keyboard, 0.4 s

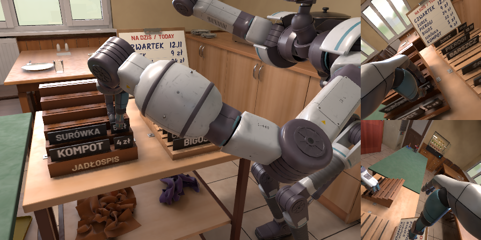R -157 -56 1051, 0 100 0, -95 0 -30, 119, tips 21 -14 152, 30 130 154, 6 130 155. L -186 337 724, -5 99 11, 40 12 -91, 16, tips 21 -40 153, 34 -75 155, 9 -76 155. Base. Camera 454, 0 42 91, 100 -1 0

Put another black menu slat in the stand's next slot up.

L> d52 r27 w7 x1
